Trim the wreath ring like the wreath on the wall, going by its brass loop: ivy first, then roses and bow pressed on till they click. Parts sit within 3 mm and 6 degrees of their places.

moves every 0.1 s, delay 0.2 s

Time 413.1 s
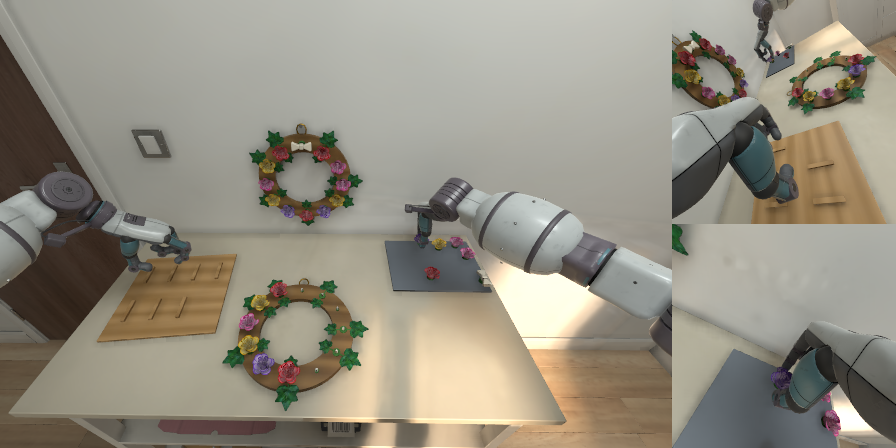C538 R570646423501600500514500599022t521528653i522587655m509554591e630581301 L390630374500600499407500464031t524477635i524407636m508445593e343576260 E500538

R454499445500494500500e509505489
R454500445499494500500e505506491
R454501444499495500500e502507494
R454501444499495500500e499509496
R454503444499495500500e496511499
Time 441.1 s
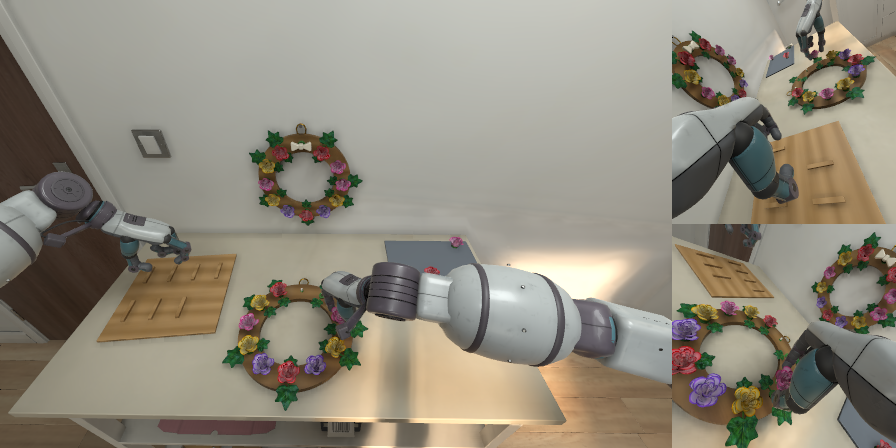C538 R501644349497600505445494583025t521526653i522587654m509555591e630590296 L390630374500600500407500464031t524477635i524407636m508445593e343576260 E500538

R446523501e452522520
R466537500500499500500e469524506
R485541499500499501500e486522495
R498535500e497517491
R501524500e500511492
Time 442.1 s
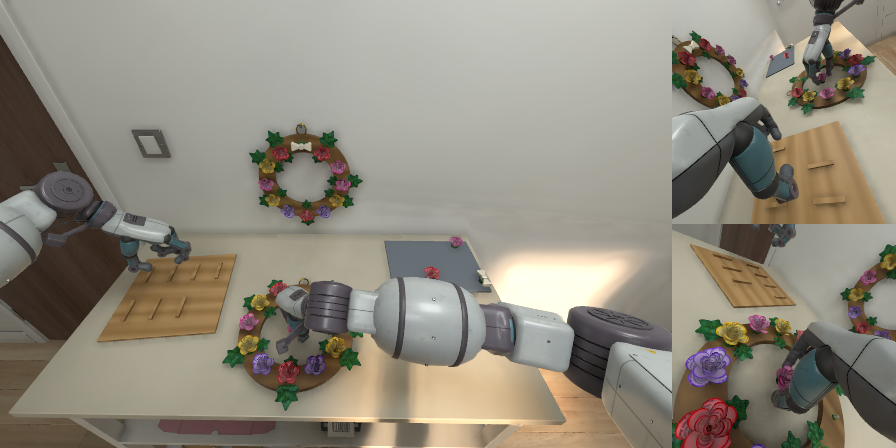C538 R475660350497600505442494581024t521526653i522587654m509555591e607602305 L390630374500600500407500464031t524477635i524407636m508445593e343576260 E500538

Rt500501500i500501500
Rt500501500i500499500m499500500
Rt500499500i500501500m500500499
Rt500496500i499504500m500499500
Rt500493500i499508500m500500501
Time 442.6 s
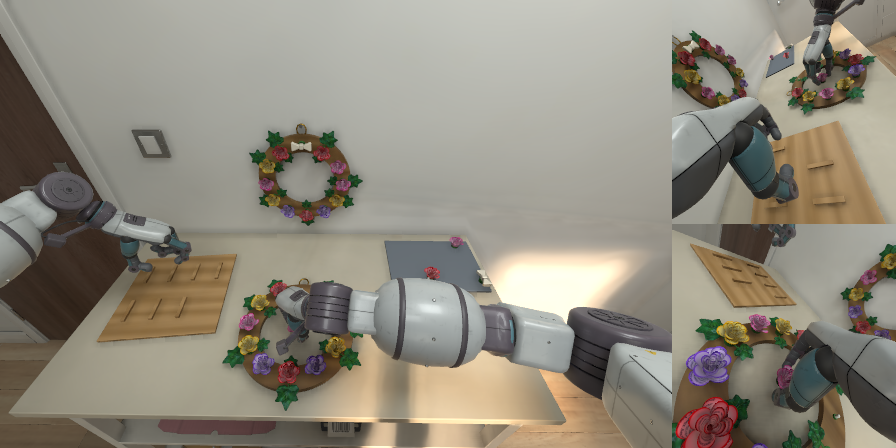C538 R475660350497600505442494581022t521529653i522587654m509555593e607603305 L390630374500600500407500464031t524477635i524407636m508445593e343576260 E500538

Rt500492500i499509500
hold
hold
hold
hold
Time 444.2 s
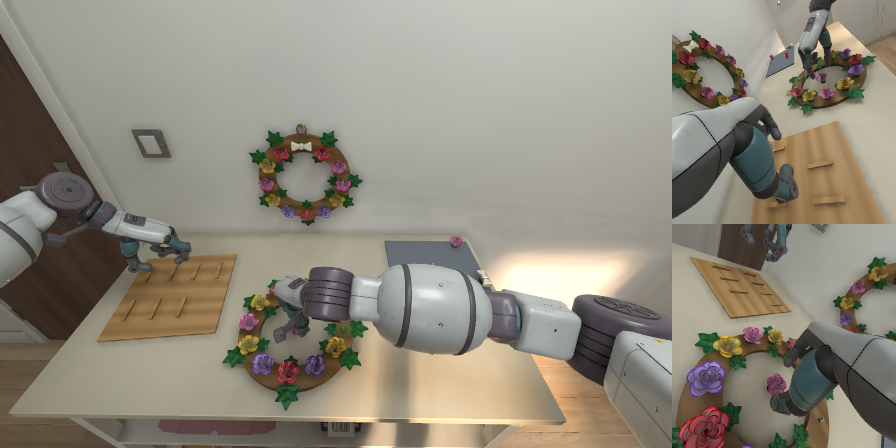C538 R475650350497600505442494581035t521520653i521596655m508555593e607598308 L391630374500600499407500464031t524477635i524407636m508445593e343576260 E500538

R500498500
R500493500
R500487500
R500483500
R500483500
R500489500
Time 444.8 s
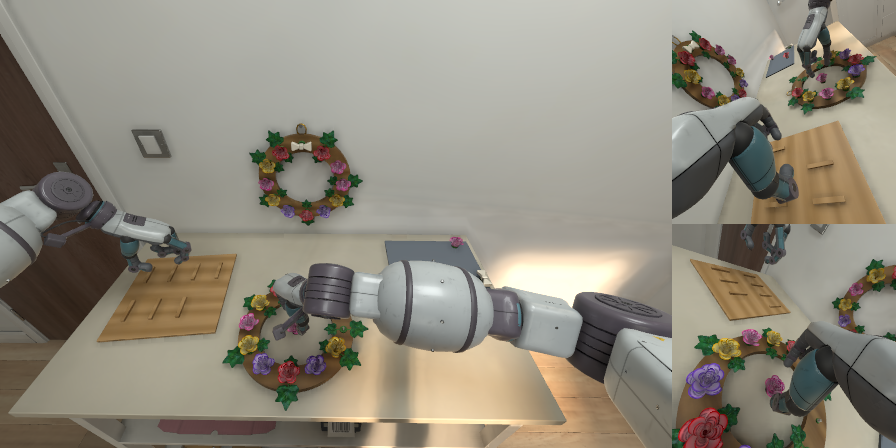C538 R475648350497600505442494581035t521520653i521596655m508555593e607597308 L390630374500600500407500464031t524477635i524407636m508445593e343576260 E500538

R500496500
hold
hold
R500505501500499500500t500501500i500499500
R500510501500498500500
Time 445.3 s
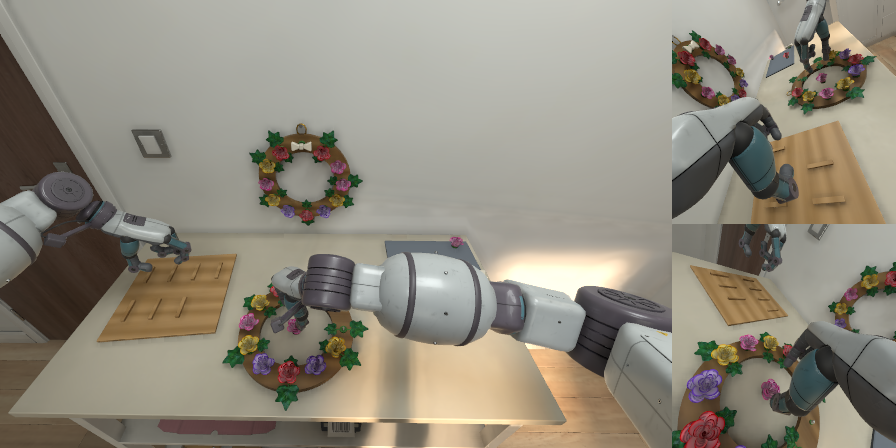C538 R475643350497600505442494581035t521520653i521596655m508555593e607595309 L390630374500600499407500464031t524477635i524407636m508445593e343576260 E500538

R500514501
R500512501501498500500
R500508500
hold
hold
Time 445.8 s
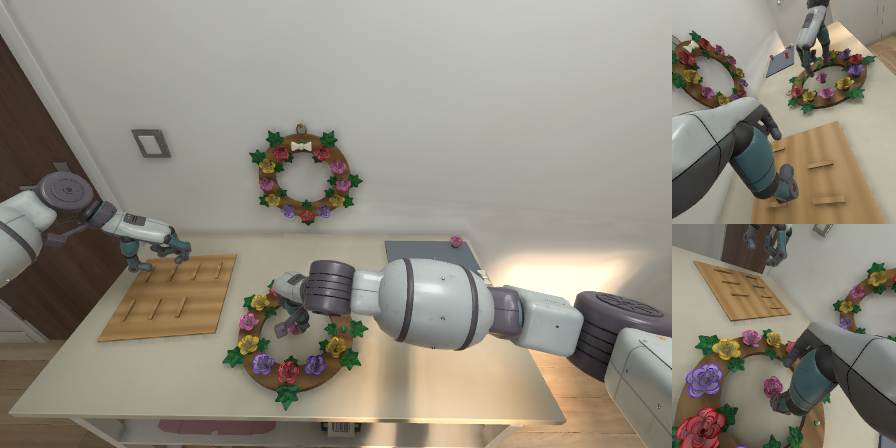C538 R475648350497600505440494580034t521521653i521596655m508555593e607597308 L391630374500600499407500464031t524477635i524407636m508445593e343576260 E500538

hold
R499505500e500499501
R499511500499501500500
R500517500
R500521499
R500519499500500501500
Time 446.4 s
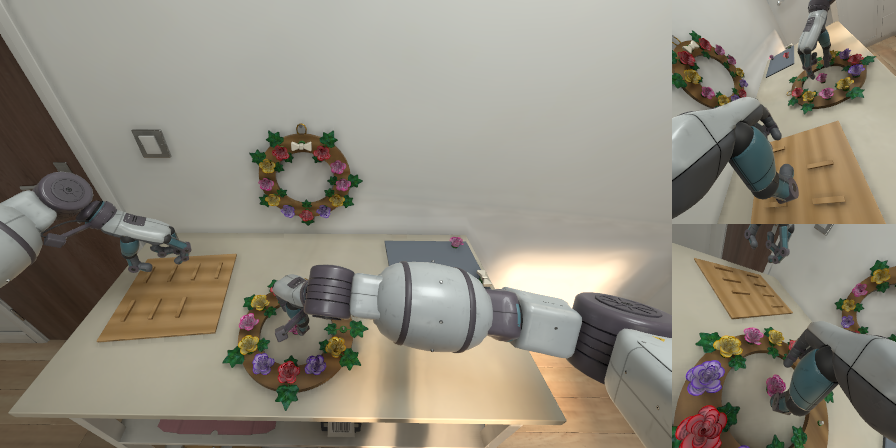C538 R475651350497600505440494580034t521521653i521596655m508555593e607597308 L391630374500600499407500464031t524477635i524407636m508445593e343576260 E500538

R499514499
R500508500
hold
hold
hold
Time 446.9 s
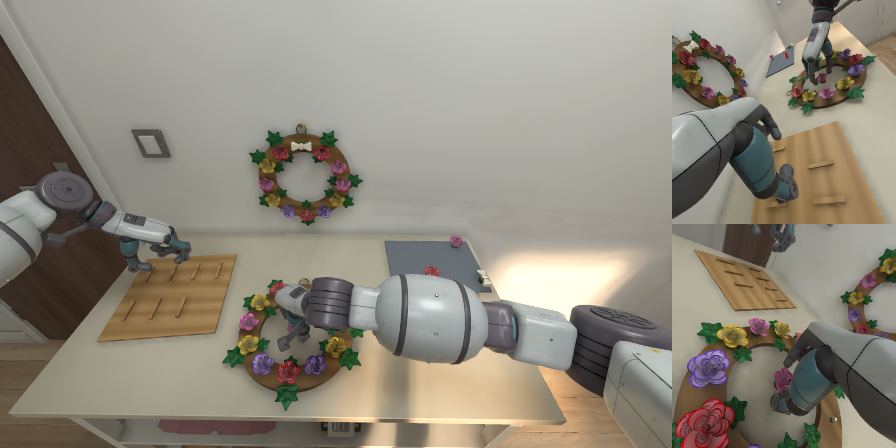C538 R475658350496600504440494580034t521521653i521596655m508555593e607602306 L390630374500600500407500464031t524477635i524407636m508445593e343576260 E500538

Rt500504500i500497500
Rt500507500i500493500
Rt500510500i501490500
Rt500504500i500495500
Rt500500499i500499500
Rm500500499
Rm500500498
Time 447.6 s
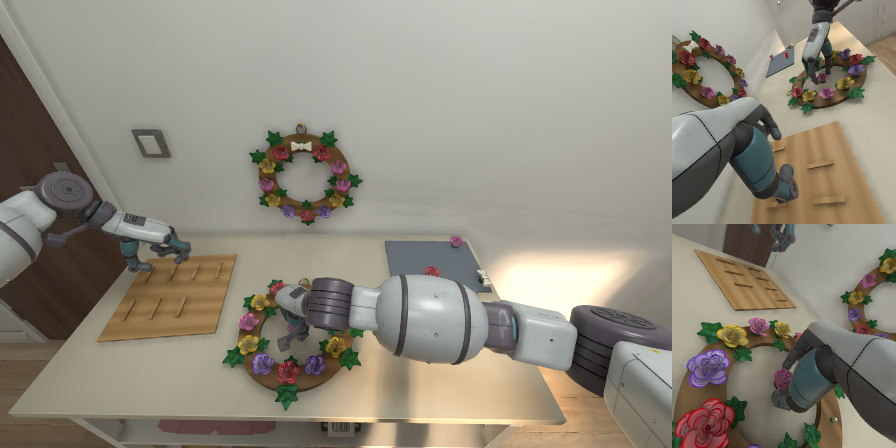C538 R475658350496600504440494580025t521527654i522590655m508555593e607602305 L390630374500600500407500464031t524477635i524407636m508445593e343576260 E500538

Rt500501500
hold
Rm500500499
Ri500499500
R500498500
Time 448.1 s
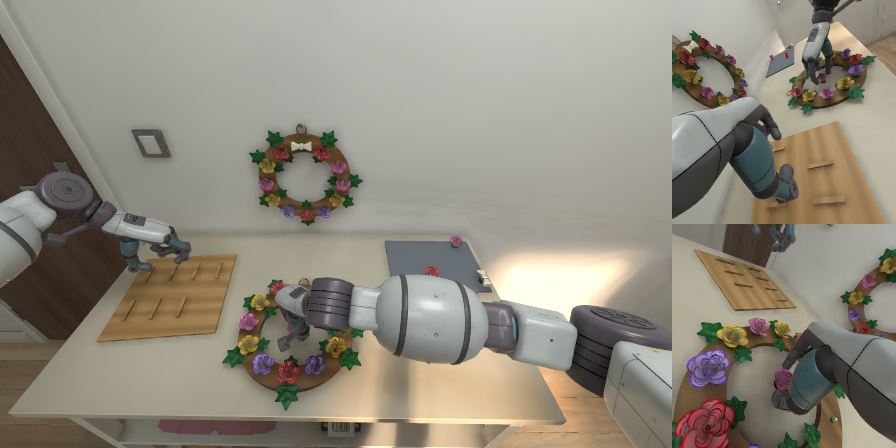C538 R475658350496600504440494580026t521526653i522590655m509555591e607602305 L391630374500600500407500464031t524477635i524407636m508445593e343576260 E500538

R500492500
R501483501e502490506
R507468500e508481507
R517458500e518475504
R538464498500499500500e537473492
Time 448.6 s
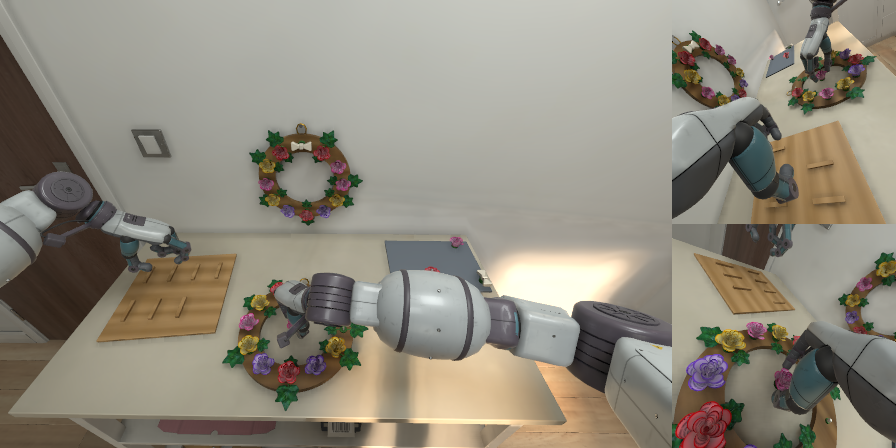C538 R475654350496600505441494580026t521526653i522590655m509555591e607600306 L391630374500600499407500464031t524477635i524407636m508445593e343576260 E500538

R557479497e552475477
R564494497499499500500e557479468
R557502498e549483467
R538512497499499500500
R519513499
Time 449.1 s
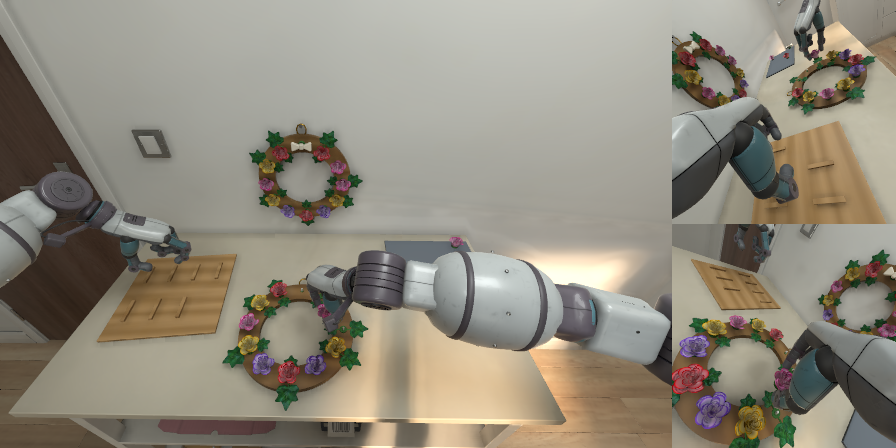C538 R498641349496600505439494579026t521526653i522590655m509555591e626588300 L390630375500600500407500464031t524477635i524407636m508445593e343576260 E500538

R505510500i500499500
hold
R500501500
Rt500502500
hold
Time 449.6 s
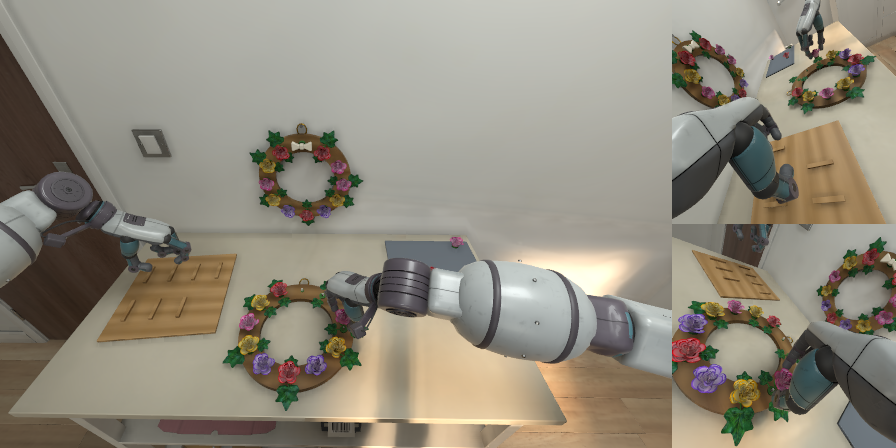C538 R506646349496600504439494579026t521526653i522590655m509555591e635587293 L391630374500600499407500464031t524477635i524407636m508445593e344576260 E500538

hold
R500506500
R500512500
R500514500
R500511501501500500500
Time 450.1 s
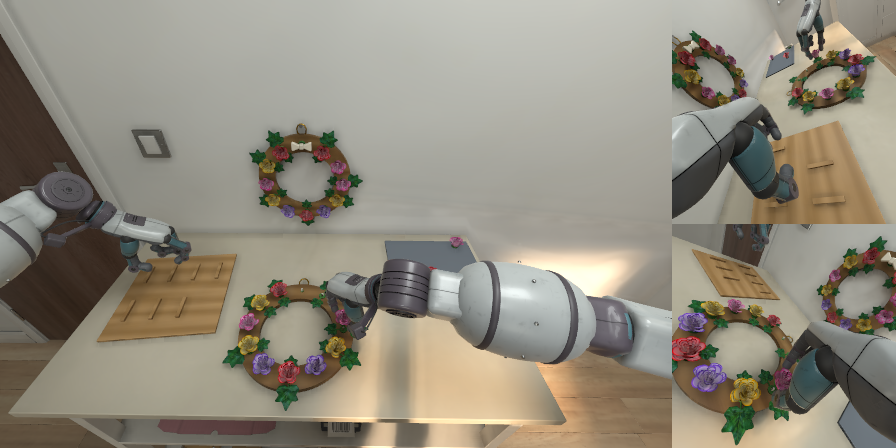C538 R506647349496600504439494579026t521527653i522590655m509555591e635587293 L391630374500600500407500464031t524477635i524407636m508445593e343576260 E500538

R500506500
hold
hold
hold
R501501500
R501502500
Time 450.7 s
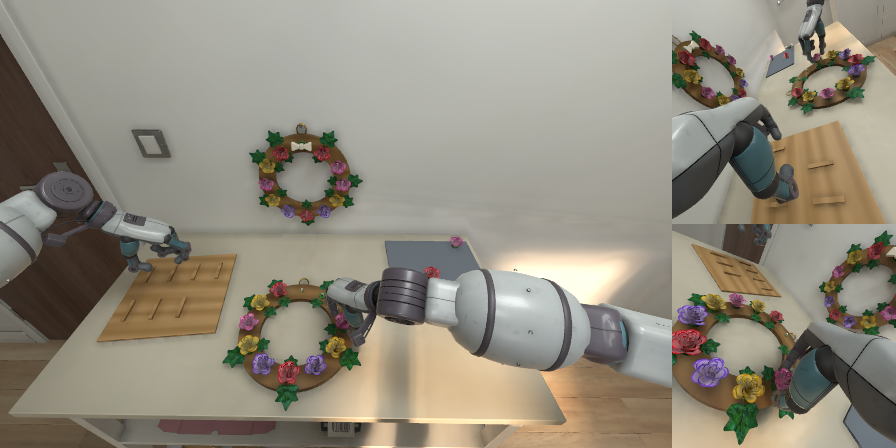C538 R506651349496600505439494579026t521526653i522590655m509555591e634590292 L391630374500600500407500464031t524477635i524407636m508445593e343576260 E500538

R500503500
R500503500
R500503500
hold
R500501500
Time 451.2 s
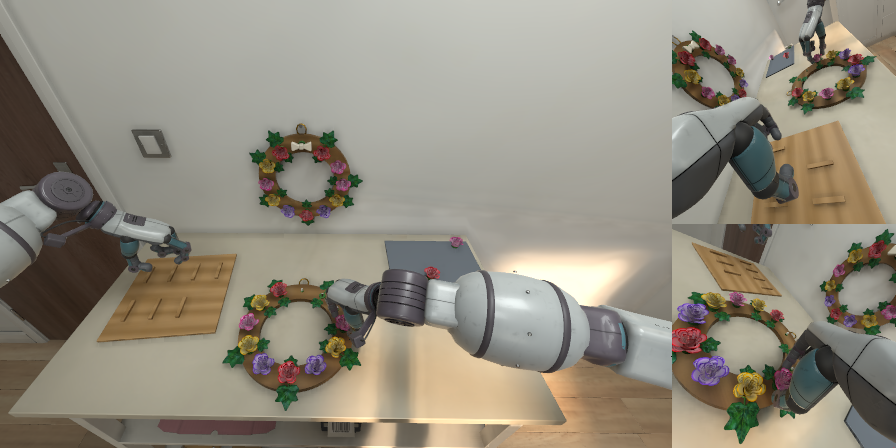C538 R506652349496600505439494579026t521526653i522590655m509555591e634590291 L390630374500600499407500464031t524477635i524407636m508445593e343576260 E500538

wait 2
Rt500501500i500499500
Rt500499500i500499500
Ri500501500
Rt500499500
Rt500499500i500502500
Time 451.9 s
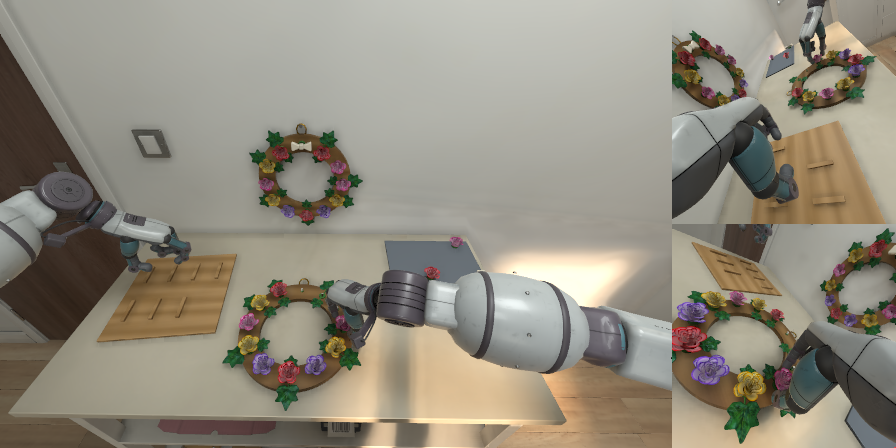C538 R506652349496600505439494579026t521526653i522590655m509555591e634590291 L391630374500600500407500464031t524477635i524407636m508445593e343576260 E500538

Rt500498500
Rt500496500i499504500
Rm500500501
Rm500500502
Ri500500499
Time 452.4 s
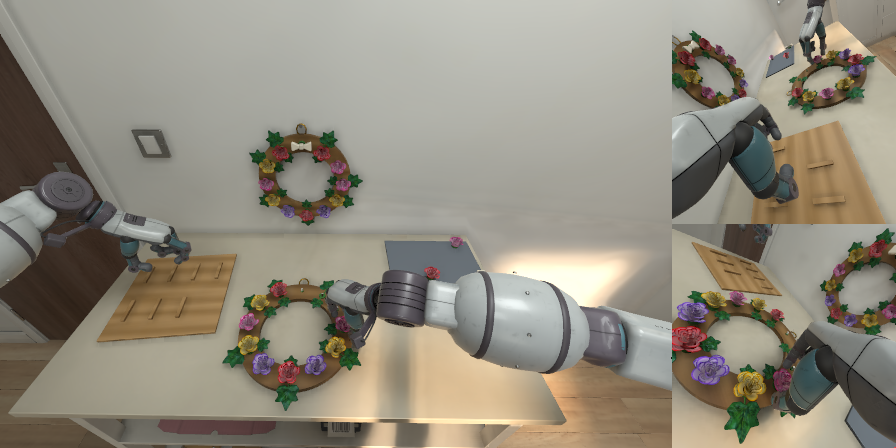C538 R506652349496600505439494579031t521523653i521594655m509555591e634590291 L390630374500600500407500464031t524477635i524407636m508445593e343576260 E500538

R500497500
R500490500
R507483506
R517479515500498500500e512477500
R531483525500496500500e519471496
R543490535500495500500e522470491
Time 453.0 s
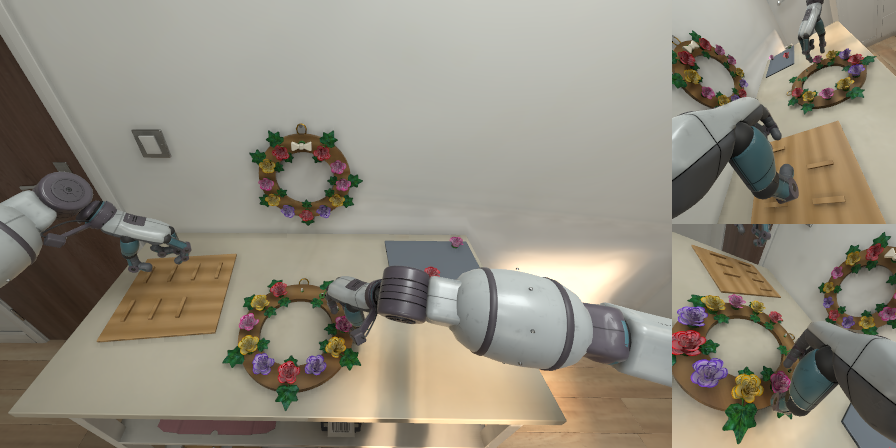C538 R507649349496600505439494579033t521522653i521595654m509555593e635589291 L391630374500600500407500464031t524477635i524407636m508445593e343576260 E500538

R550498540499495500500
R552498543500495500500
R552500542500495500500
R553501542500495500500
R552500543500495500500
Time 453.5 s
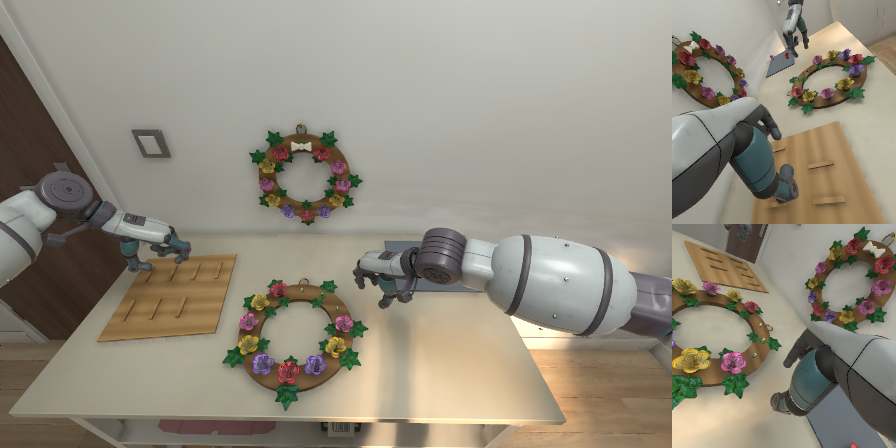C538 R527644366496600504433494574033t521521653i521595654m509555593e645575288 L390630374500600500407500464031t524477635i524407636m508445593e343576260 E500538

R552500543500495500500e504487500
R551501542500494500500e501491503
R552500542500494500500e498496504
R552501541500495500500e495502506
R551499542500495500500e491505510
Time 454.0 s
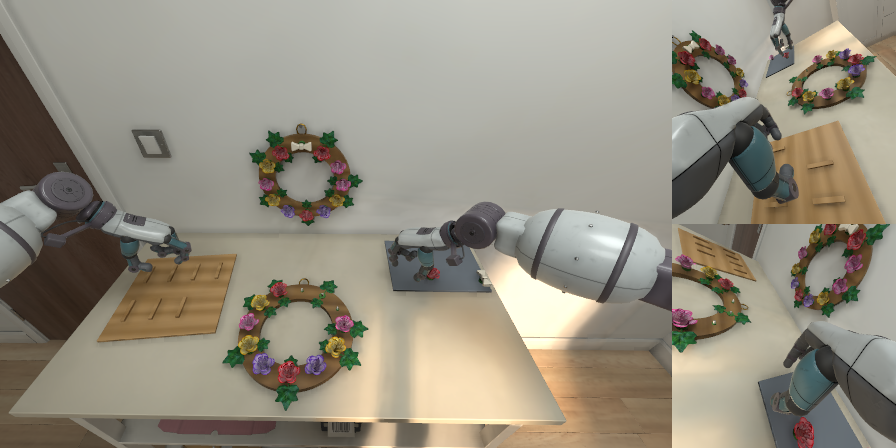C538 R553644388495600503426494567033t521521653i521595654m509555593e648568286 L390630374500600500407500464031t524477635i524407636m508445593e343576260 E500538

R551501542500495499500e487507514
R552501543501495499500e483507518
R551500543501495499500e478506522
R551501542500494499500e472506527
R548502539500495499500e468504532
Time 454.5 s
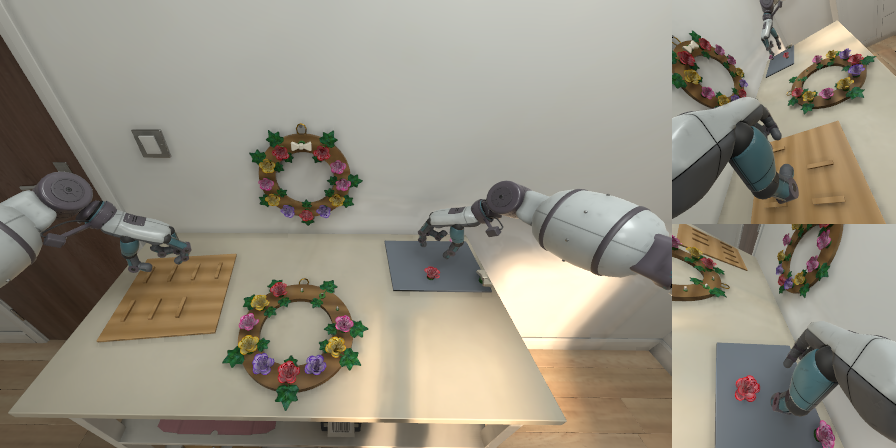C538 R579645409494600502420494560033t521521653i521595654m509555593e643571292 L390630374500600500407500464031t524477635i524407636m508445593e343576260 E500538

R543502535500496499500e465501533
R532503527501497499500e466499530
R520505518501498498500e473499522
R510506509500499498500
hold
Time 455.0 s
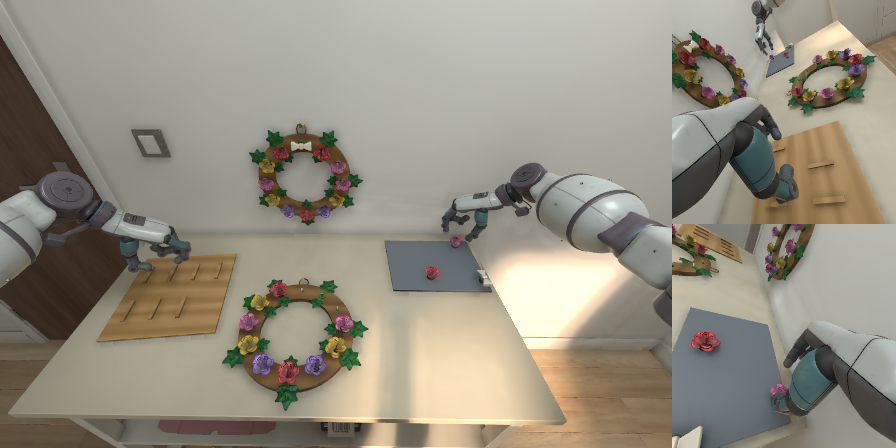C538 R602645427493600502415493553033t521521653i521595654m509555593e627573307 L390630374500600499407499464031t524477635i524407636m508445593e343576260 E500538

R501500501
hold
hold
R500505500
R500510499
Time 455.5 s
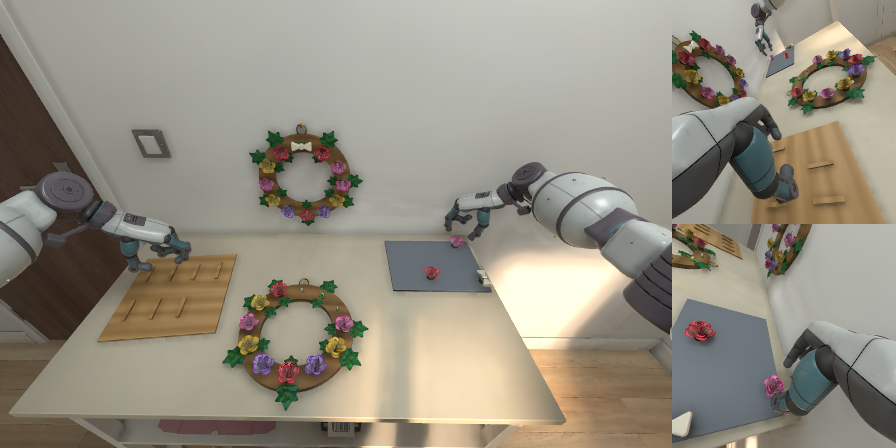C538 R604647430494600502415494552033t521521653i521595654m509555593e622573310 L390630374500600500407500464031t524477635i524407636m508445593e343576260 E500538

R499517499501501500500
R500520499
R500520499
R500514500
R499507501
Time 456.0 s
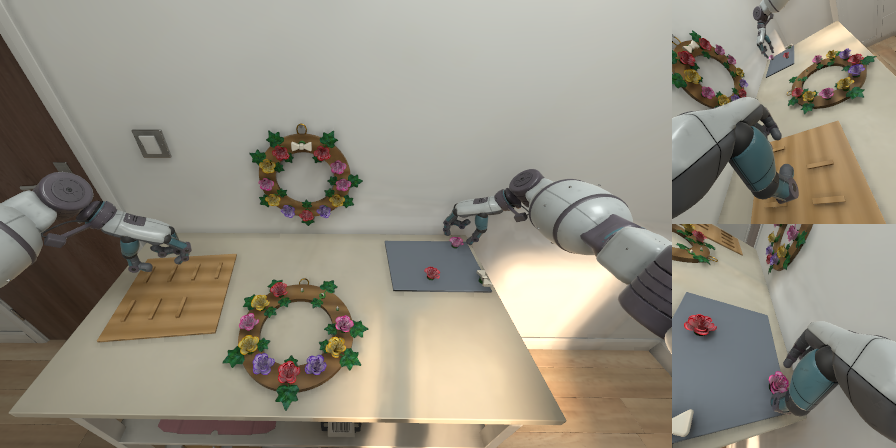C538 R604653429494600503415494553033t521521653i521595654m509555593e621576310 L391630374500600499407500464031t524477635i524407636m508445593e343576260 E500538

R500503500
hold
hold
hold
Rt500504500i500498500
